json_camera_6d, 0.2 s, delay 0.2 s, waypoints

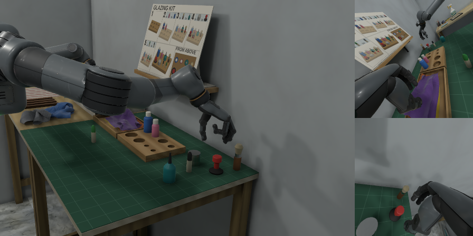R 123 62 1078, -6 93 37, 100 6 0, 52, tips 16 13 123, 27 80 124, 6 81 125, -13 40 67. L -329 -113 1502, 20 95 23, -92 9 39, 28, tips 17 -24 123, 26 -69 125, 6 -69 124, -13 -40 66. Base. Camera 531, 5 -95 -32
{"right": {"position": [0.123, 0.062, 1.078], "rotation": [0.020, -0.365, 0.931, 0.998, 0.061, 0.002], "gripper": 0.052, "thumb": [0.016, 0.013, 0.123], "index": [0.027, 0.080, 0.124], "middle": [0.006, 0.081, 0.125], "ring": [-0.013, 0.040, 0.067]}, "left": {"position": [-0.329, -0.113, 1.502], "rotation": [-0.351, 0.286, -0.891, -0.916, 0.094, 0.391], "gripper": 0.028, "thumb": [0.017, -0.024, 0.123], "index": [0.026, -0.069, 0.125], "middle": [0.006, -0.069, 0.124], "ring": [-0.013, -0.040, 0.066]}, "base": [0.000, 0.000, 0.000]}

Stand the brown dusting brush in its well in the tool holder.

{"right": {"position": [0.155, 0.064, 1.086], "rotation": [0.124, -0.377, 0.918, 0.991, 0.088, -0.097], "gripper": 0.051, "thumb": [0.016, 0.013, 0.123], "index": [0.027, 0.080, 0.124], "middle": [0.006, 0.081, 0.124], "ring": [-0.013, 0.040, 0.066]}, "left": {"position": [-0.329, -0.113, 1.503], "rotation": [-0.346, 0.284, -0.894, -0.917, 0.097, 0.386], "gripper": 0.029, "thumb": [0.017, -0.024, 0.123], "index": [0.026, -0.069, 0.125], "middle": [0.006, -0.069, 0.124], "ring": [-0.013, -0.040, 0.066]}, "base": [0.000, 0.000, 0.000]}
